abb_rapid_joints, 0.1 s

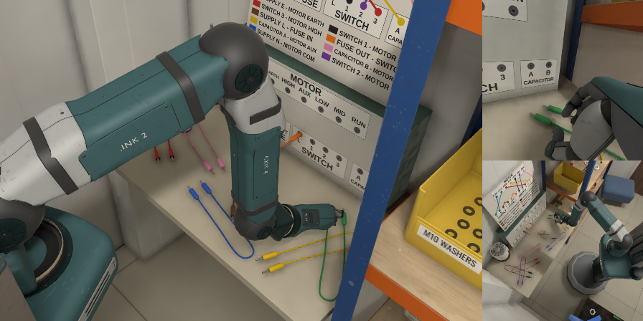R joints 43 68 111 -54 44, 492 -360 841, 59 2 -80, 21 -97 13, 11, tips 18 28 107, 18 65 108, 7 43 74. Torso joints 759. Base. Camera -258 -393 1717, 69 19 -70, 27 -96 1
MoveAbsJ [43.4,67.5,110.8,-54.1,44.5], vmax, fine, tool0;
g_MoveTo 11.1;
Set_thumb [17.8,28.3,106.6];
Set_index [17.6,65.4,108.0];
Set_middle [6.7,43.5,74.4];
Set_torso [759.5];
Set_base [0.0,0.0,0.0];

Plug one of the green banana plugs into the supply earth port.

MoveAbsJ [42.6,69.9,104.2,-50.1,44.3], vmax, fine, tool0;
g_MoveTo 11.0;
Set_thumb [17.9,28.1,106.7];
Set_index [17.6,65.5,108.0];
Set_middle [6.6,43.6,73.7];
